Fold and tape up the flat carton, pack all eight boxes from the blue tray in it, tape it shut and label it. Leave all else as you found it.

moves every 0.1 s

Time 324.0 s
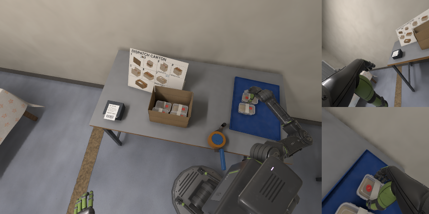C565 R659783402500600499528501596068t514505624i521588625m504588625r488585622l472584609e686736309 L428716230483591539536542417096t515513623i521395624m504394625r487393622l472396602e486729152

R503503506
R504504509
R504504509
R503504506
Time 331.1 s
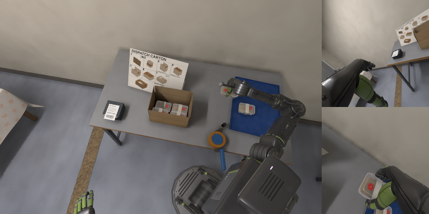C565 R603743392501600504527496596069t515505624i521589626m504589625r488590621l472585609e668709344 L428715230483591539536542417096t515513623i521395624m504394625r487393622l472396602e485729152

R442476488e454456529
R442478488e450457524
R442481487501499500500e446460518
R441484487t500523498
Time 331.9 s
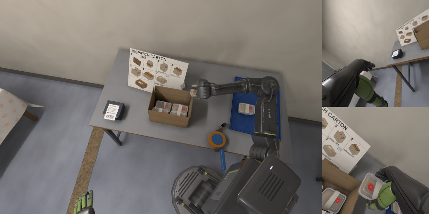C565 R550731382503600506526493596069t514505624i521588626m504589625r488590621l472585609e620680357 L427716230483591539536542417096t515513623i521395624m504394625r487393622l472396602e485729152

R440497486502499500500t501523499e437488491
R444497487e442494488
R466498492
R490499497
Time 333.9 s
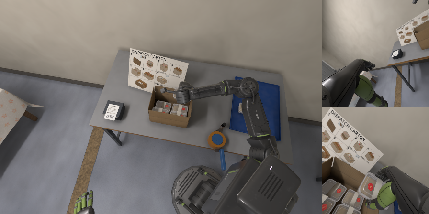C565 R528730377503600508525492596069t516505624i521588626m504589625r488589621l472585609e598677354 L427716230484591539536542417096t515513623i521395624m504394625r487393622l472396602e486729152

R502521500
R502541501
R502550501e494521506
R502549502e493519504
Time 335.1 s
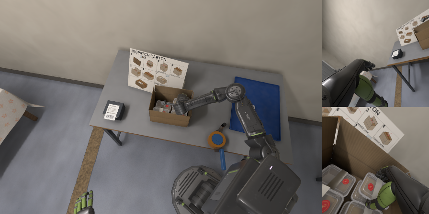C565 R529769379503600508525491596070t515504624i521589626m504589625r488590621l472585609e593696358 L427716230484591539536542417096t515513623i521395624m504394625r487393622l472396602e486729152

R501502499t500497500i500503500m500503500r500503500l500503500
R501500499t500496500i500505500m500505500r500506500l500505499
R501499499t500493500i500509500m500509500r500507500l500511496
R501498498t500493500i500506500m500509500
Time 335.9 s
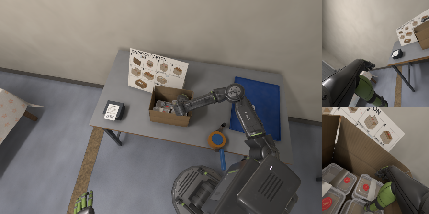C565 R529770378503600508525492596088t515496624i521598626m504600625r488597621l472598605e593696358 L427716230484591539536542417096t515513623i521395624m504394625r487393622l472396602e486729152

hold
Rm500499500
R502499501
Rm500499500
Rm500499500
hold
hold
R502500500
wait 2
R501484499e501489499
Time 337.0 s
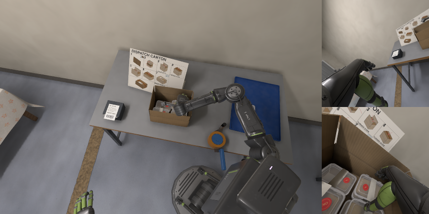C565 R529770378503600508525491596087t515496624i521598626m504598625r488597621l472598606e593696358 L427716230484591539536542417096t515513623i521395624m504394625r487393622l472396602e486729152

R501467498e504481498
R500452496498500501500e508475497
R501445494495500501500
R506443495494500502500
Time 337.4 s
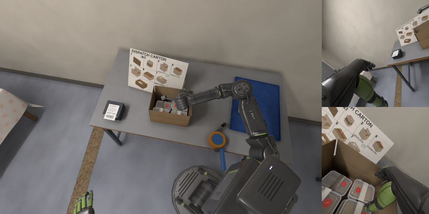C565 R529748376501600504525496597087t515496624i521598626m504598625r488597621l472598606e596686357 L427716230484591539536542417096t515513623i521395624m504394625r487393622l472396602e486729152

R515451497494500502500
R533469500
R549485501e546494505
R559496502e555501504
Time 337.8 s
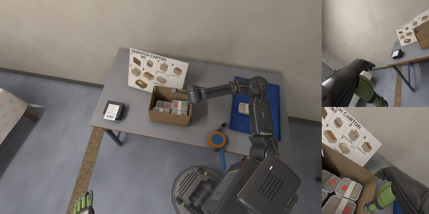C565 R544737376500600500525500597087t515496624i521598626m504598625r488597621l472598606e612681358 L427716230484591539536542417096t515513623i521395624m504394625r487393622l472396602e486729152

R564501503e560509501
R565505503
R563507503t500499500i500502500m500501500r500502500l500502499
R562510503500501499500
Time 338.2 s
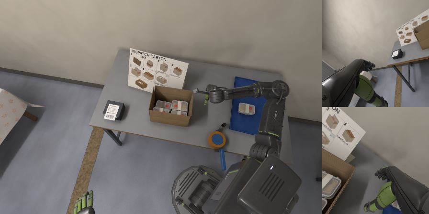C565 R572740377499600500525500597088t515495624i521599626m504598625r488599622l472599605e640688357 L427716230484591539536542417096t515513623i521395624m504394625r487393622l472396602e486729152

R562513503i500501500
R562517503m500501500
R561519502
R561521502
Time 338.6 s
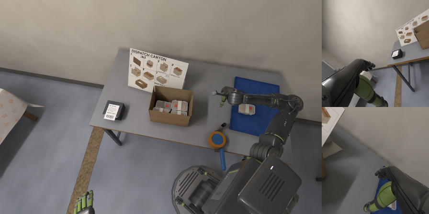C565 R598747378500600500525500597090t515495624i521599626m504599625r488599622l472600605e665706346 L428716230484591539536542417096t515513623i521395624m504394625r487393622l472396602e485729152

R560522502e546551453
R560522502
R560522503
R561522503
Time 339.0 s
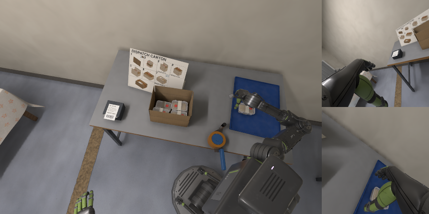C565 R624757379500600500525500597090t515495624i521599626m504599625r488599621l472600605e683726323 L428716230483591539536542417096t515513623i521395624m504394625r487393622l472396602e486729152

R560521502e519526443
R560522502e514521445
R555521502e509514453
R535512502e504506473
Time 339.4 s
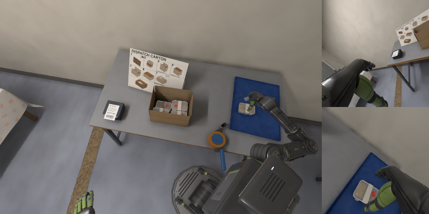C565 R649766380500600499526501597090t515495624i521599626m504599625r488599621l472600605e690735299 L428715230483591539536542417096t515513623i521395624m504394625r487393622l472396602e486729152

R512504501
hold
hold
hold
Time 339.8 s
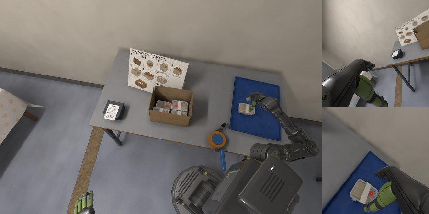C565 R650767380500600500526500597090t515495624i521599626m504599625r488599621l472600605e690736297 L428716230483591539536542417096t515513623i521395624m504394625r487393622l472396602e486729152

hold
R498500501
R497500501
hold
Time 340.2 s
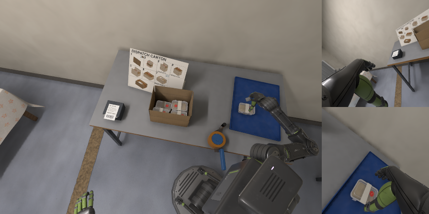C565 R649767380500600500526500597090t515495624i521599626m504599625r488599621l472600605e690736297 L428715230483591539536542417096t515513623i521395624m504394625r487393622l472396602e486729152

hold
hold
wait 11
R499518499
R499534498500499500500
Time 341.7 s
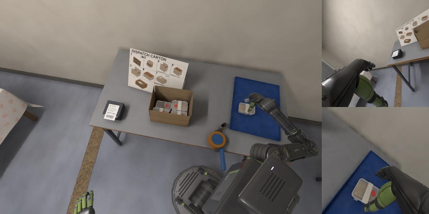C565 R649772380500600500525500597090t515495624i521599626m504599625r488599621l472600605e690736297 L428716230483591539536542417096t515513623i521395624m504394625r487393622l472396602e486729152

R500535498e504493493
R500528499e506485498
R499522499e505485502
R499517500t500507500i500495500m500494500r500494500l500497502e503487504
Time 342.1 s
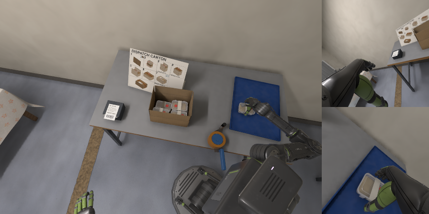C565 R649784379500600500525500597089t515495624i521599626m504599625r488599621l472600605e692732295 L428716230483591539536542417096t515513623i521395624m504394625r487393622l472396602e486729152

R500510501t500513500i500489500m500488500r500488500l500492504
Rt499512500i500489500m500488500r500488500l500490504
Rt499510500i500490500m500488500r500489500l500489503
Rt500505500i500501500m500501500r499500500l500496501
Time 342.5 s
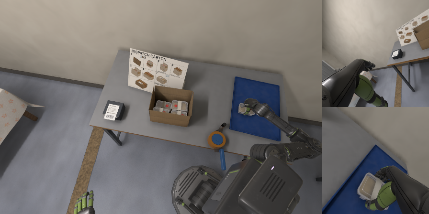C565 R649786379500600500525500597071t516502624i521588626m504588625r488588622l472587609e692730296 L428716230483591539536542417096t515513623i521395624m504394625r487393622l472396602e486729152

R499499500t500515500i500499500m500501500r500499500
Rt500524499i500494500m500499499r500499500l500502500
Rt500523499i500490501m500494500
Rt499523498i500487500m500491499l500498500
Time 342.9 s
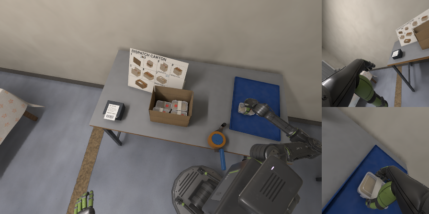C565 R649786379500600500525500597069t516506624i521591626m504591625r487591621l472589609e692730296 L428716230483591539536542417096t515513623i521395624m504394625r487393622l472396602e486729152

hold
hold
hold
hold
R500481500
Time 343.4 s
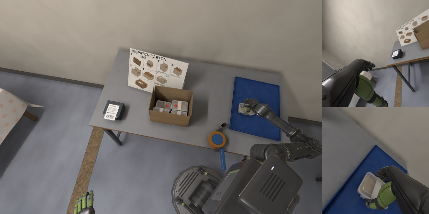C565 R649786379500600500525500597069t516506624i521590625m504590625r487591621l472587609e692730296 L428715230483591539536542417096t515513623i521395624m504394625r487393622l472396602e486729152

R499463500
R492457500e501490508
R484460501e499494515
R471465502e495494527
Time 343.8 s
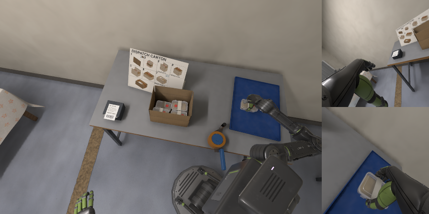C565 R646769379500600500525500597069t516506624i521590625m504590625r487591621l472587609e693726299 L428716230483591539536542417096t515513623i521395624m504394625r487393622l472396602e486729152

R459470502500500499500e491493539
R451473502501500499500
R447474502
R445473502
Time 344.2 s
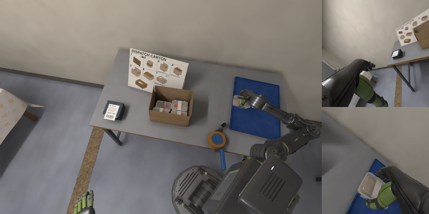C565 R626757380501600501525499597069t516506624i521590625m504590625r487591621l472587609e687721319 L428716230483591539536542417096t515513623i521395624m504394625r487393622l472396602e486729152

R445473501500500500500
R445473501501500500500
R446473501
R446473501
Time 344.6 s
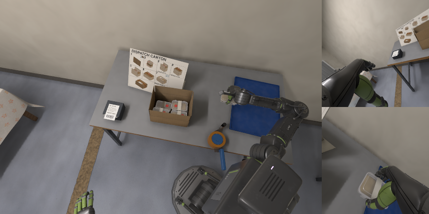C565 R602745380501600502525497597069t516506624i521590625m504590625r487591621l472587609e671709342 L428716230483591539536542417096t515513623i521395624m504394625r487393622l472396602e486729152

R446474501501500500500
R445477501
R445480501e447469523
R444483501501499500500
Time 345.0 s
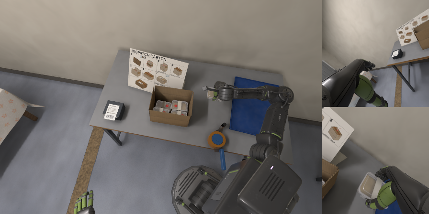C565 R578736381501600503525497597069t516506624i521590625m504590625r487591621l472587609e648696355 L427716230483591539536542417096t515513623i521395624m504394625r487393622l472396602e486729152

R444485501
R443490500501500500500
R442494500
R442497501501500501500
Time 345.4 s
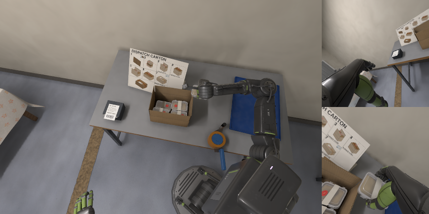C565 R553731382502600504525495597069t516506624i521590625m504590625r487591621l472587609e622687360 L427716230483591539536542417096t515513623i521395624m504394625r487393622l472396602e485729152

R442497501502500501500e442491495
R442498501e441492491
R442497501502500500500e442497487
R441498501e440499481
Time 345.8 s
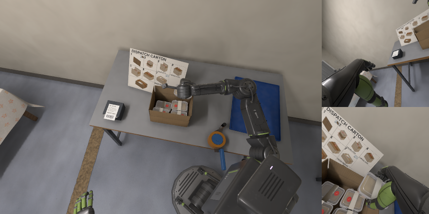C565 R526730382502600506526494596069t516506624i521590625m504590625r487591621l472587609e596685356 L427716230483591539536542417096t515513623i521395624m504394625r487393622l472396602e486729152

R442499501
R446498501502499501500
R451498502
R466498502
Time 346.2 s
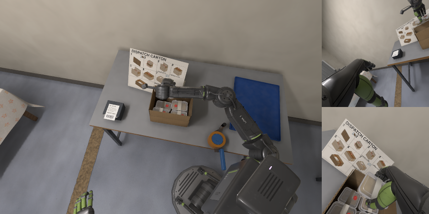C565 R502730383503600507525492597069t516506624i521590625m504590625r487591621l472587609e571687345 L427716230484591539536542417096t515513623i521395624m504394625r487393622l472396602e486729152

R487498502
Rt498523498i499488500m501492500r501496500
R504498502
R502499501501500500500
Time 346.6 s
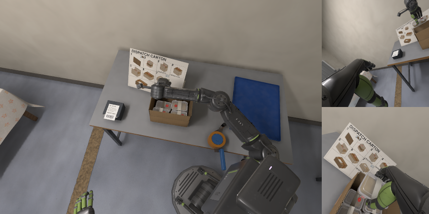C565 R498730383502600508525492597069t515506624i521590625m504590625r488591621l472587609e567688342 L427716230483591539536542417096t515513623i521395624m504394625r487393622l472396602e486729152

R501499500
hold
hold
hold
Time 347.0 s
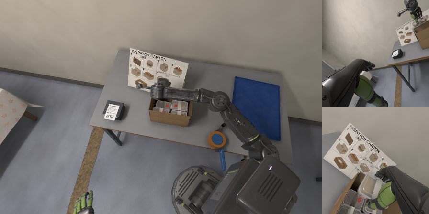C565 R498730383502600508525491596069t514506624i521590625m504590625r488591621l472587609e567688341 L427716230484591539536542417096t515513623i521395624m504394625r487393622l472396602e486729152

hold
Rt501523498
hold
R502514500
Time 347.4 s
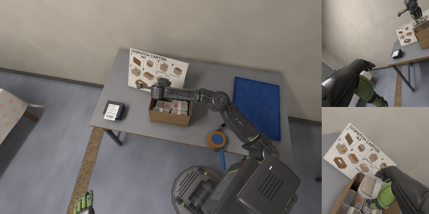C565 R498730383502600508525491596069t515506624i521590625m504590625r488591621l472587609e567688342 L427716230484591539536542417096t515513623i521395624m504394625r487393622l472396602e486729152

R502536501500499500500
R503549503500498500500e502522507
R503550503e501522506
R503545503500499500500e500522503
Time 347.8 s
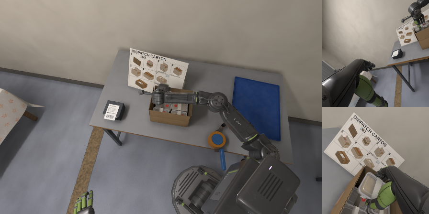C565 R498749384503600508523491597069t515506624i521590625m504590625r488591621l472587609e568697345 L427716230484591539536542417096t515513623i521395624m504394625r487393622l472396602e486729152

R503539505
R504533506
R503523505
R502520503
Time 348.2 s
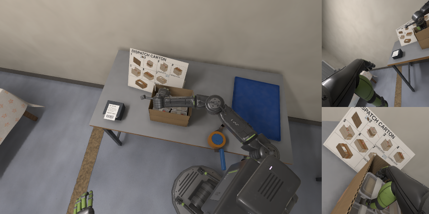C565 R499764386503600509522491597069t515506624i521590625m504590625r488591621l472587609e568704345 L427716230484591539536542417096t515513623i521395624m504394625r487393622l472396602e486729152

R502518501t500521498i500489500m500493499
R502514500t500509500i500495500m500497500r500498500
R501508499t500499500i500501500m500501500r500501500
R501503499t500498500i500503500m500503500r500503500l500503500
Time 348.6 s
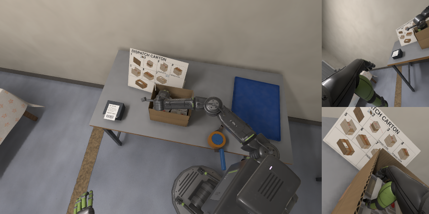C565 R499770386502600509523491597071t515504624i521590625m504590625r488591621l472587609e567708344 L427716230484591539536542417096t515513623i521395624m504394625r487393622l472396602e486729152

R501500498t500496500i500505500m500505500r500505500l500505499
Rt500491500i500508500m500508500r500507500l500510496
R501499498t500490500i500506500m500508500r500505500
Rt500492499i500502500m500507499r500502500
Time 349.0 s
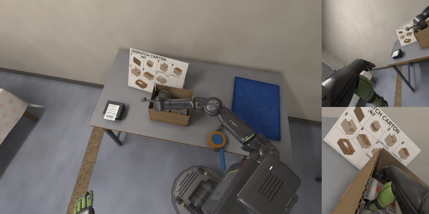C565 R498770386502600508523491597087t515497624i521599625m504598626r488598621l473593608e567708344 L427716230484591539536542417096t515513623i521395624m504394625r487393622l472396602e486729152

Rt500496499m500505499
R502499500t500501500
R502499500i500499500
Rt500503501m501502500
Rm501501500
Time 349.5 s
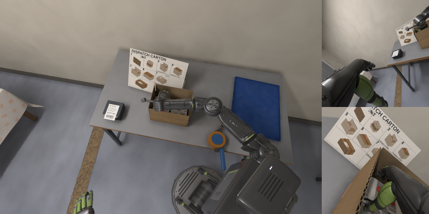C565 R498770385502600508523491597089t515495624i521597625m504601625r488598621l473594607e567708344 L427716230484591539536542417096t515513623i521395624m504394625r487393622l472396602e486729152

hold
R504499501t500502500m500500499
Rt500502500
hold
R502499500t499501500m499500500
hold
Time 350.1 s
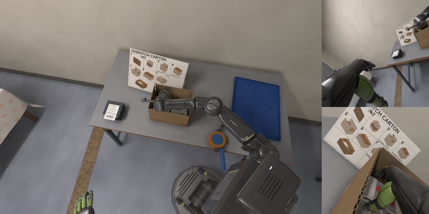C565 R499770385502600509523491597086t515497624i521597625m504600625r488598621l473594607e568708345 L427716230484591539536542417096t515513623i521395624m504394625r487393622l472396602e486729152

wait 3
Rm500500501
hold
Rm500499500
Rm500498500
hold
Rt500499500
hold
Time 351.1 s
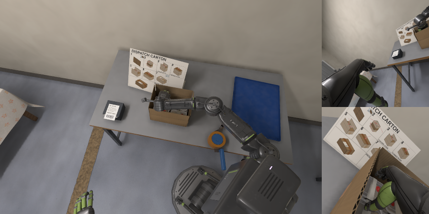C565 R499770385502600509523491597086t515496624i521597625m504598626r488598621l473595607e568708345 L427716230484591539536542417096t515513623i521395624m504394625r487393622l472396602e486729152

hold
hold
hold
Rt501500500
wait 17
Rt499500500
hold
hold
R501486498 L506500505500497500500
R501471497499500500500e501483500 L511502511501495501500
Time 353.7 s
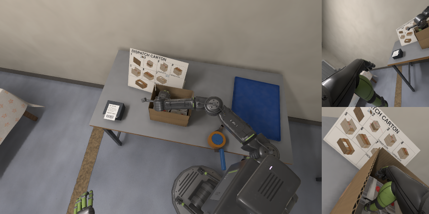C565 R499768385503600509523491597086t515496624i521597625m504598626r488598621l473595607e568707345 L428716231483591538538542417096t515513623i521395624m504394625r487393622l472396602e486729152

R501458496498500501500e502476501 L513503513501494501500
R501451495496500501500e504476500 L513503513501494501500
R501450495495500501500t501500500e502476498 L512502513501493501500
R503455495495498501500t501494500i500506500m500506500r500506500l499507497e505477499 L512504513501494501500
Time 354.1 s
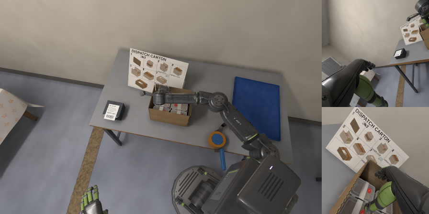C565 R499749383501600504523496597086t515496624i521597625m504598626r488598621l473595607e570697346 L432718237478590538545544422096t515513623i521395624m504394625r487393622l472396602e487732152

R508460494497489502500t501492499m500509500r500509500l500507497 L512503512501494501500
R515468492500480502500i500507499r500507500l500507496 L513504512501494501500
R523476490502473502500t500497499r500503500l499505497 L513503513502494501500
R528481488503469502500r500501500 L512502513501494501500
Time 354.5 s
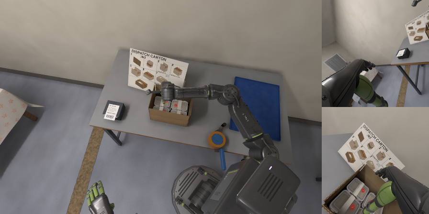C565 R504735379498600503496497600096t515489623i521605624m504606626r488606622l473603603e584688353 L437720242473589538551546428096t515513623i521395624m504394625r487393622l472396602e488734152

R529484487504467502500l500501500 L512503513501493501500
R528487488504467502500e556498515 L512503513501493501500
R527489488503468502500l501500500e554500510 L511504513501494500500
R528489488503468502500l500501500 L511503512501494501500
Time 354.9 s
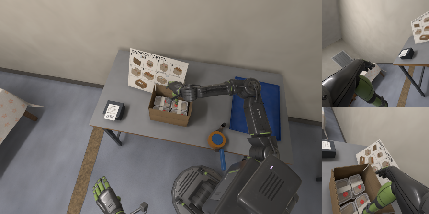C565 R516729374493599507450490586096t515488623i521606624m504606626r488607622l472604602e609687359 L441721248469588536558548434096t515513623i521395624m504394625r487393622l472396602e487732153

R528489489503467502500 L512503512501494501500
R528488489503467502500 L512503512501494501500
R528488489503468502500 L511503512501493501500
R526489490503470502500 L510503512501494501500
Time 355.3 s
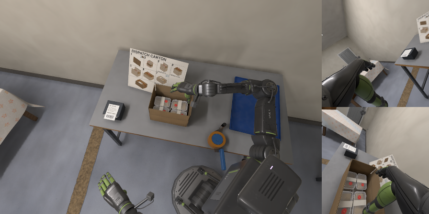C565 R527725369487599507416485551096t515488623i521606624m504606626r488607622l473603603e631692360 L446723253464587534563549440096t515513623i521395624m504394625r487393622l472396602e484732156

R516493494502481502500 L507502507
L503500502500499500500
R500499499
hold
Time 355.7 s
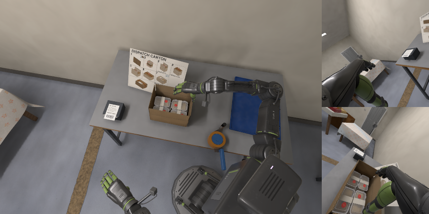C565 R531723368483598507408482536096t515488623i521606624m504607626r488607622l473603603e637694359 L447724255463587533565550443096t515513623i521395624m504394625r487393622l472396602e482733159

hold
hold
hold
R501500498
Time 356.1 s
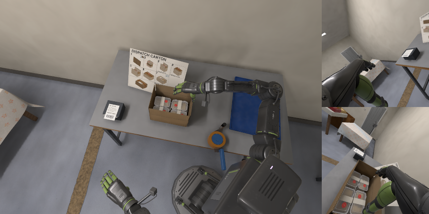C565 R531723368484598507409482536096t515488623i521606624m504607626r488607622l473603603e637694359 L447724255463587534565550443096t515513623i521395624m504394625r487393622l472396602e482733158

hold
R501500499500499499500
hold
R501499500500500500500
hold
R501499499
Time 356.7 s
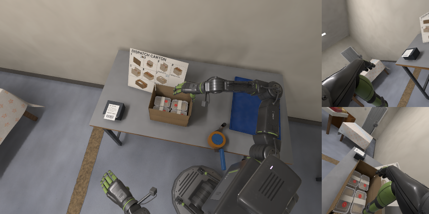C565 R531723367484599507408483536096t515488623i521606624m504607626r488607622l473603603e637694359 L447724255463587533565550443096t515513623i521395624m504394625r487393622l472396602e482733158

hold
Lt501499501i500499499l501502502
Lt522485503i501491496m500495500r500499500
Lt551456495i502480490m500483497r499490496l499499499
Lt558427476i504466478m500471490r498479491l495495497
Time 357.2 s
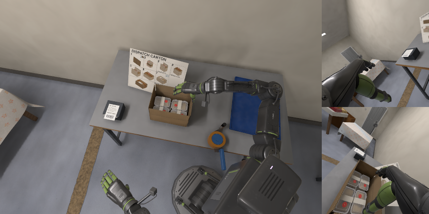C565 R531723367484599507408483536096t515488623i521606624m504607626r488607622l473603603e637694359 L447724255463587533565550443095t540497625i522388622m504387625r487390621l472397603e482733158

Lt531412457i505468475m500463481r497475486l491487491
Lt492425457i503482484m500472481r496475482l490482484
Lm500486489l493487487
Lt483481489i500498497m500494494r498491491l496493492
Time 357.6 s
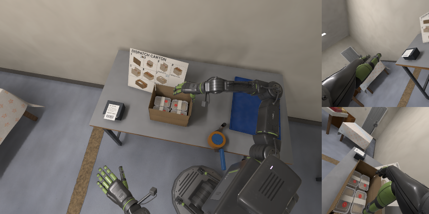C565 R531723367484599507408483536096t515488623i521606624m504607626r488607622l473603603e637694359 L447724255463587533565550443034t565403578i526358599m504349605r483359602l462381590e482733158

Lt492493496i500498497r499496495
Lt495497499
R501498500 L501498499i501498497
R501493500e500492499 L501494499l500499499e500494499
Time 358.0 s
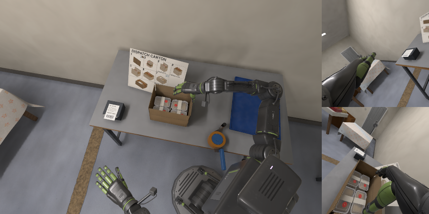C565 R531723367484599506408483536096t515488623i521606624m504607626r488607622l473603603e637694359 L447724255463587533565550443029t556396575i526358600m504346602r482356597l460377586e482733158

R501488499e500486499 L501489499t501500500e500488500
R501487499e500487500 L501488499t501500500e500488500
Re500494500 L501493500l500500499e501494499
Lt501500500
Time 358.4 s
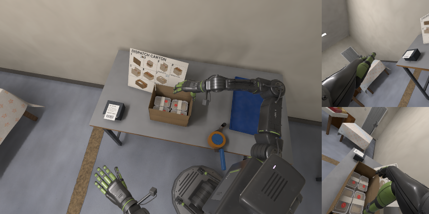C565 R531719367484599507408483536096t515488623i521606624m504607626r488607622l473603603e637689359 L447720255463587534565550443029t556396575i527359600m504346602r482355597l460377585e483729158

hold
L501499499l500501500
hold
hold
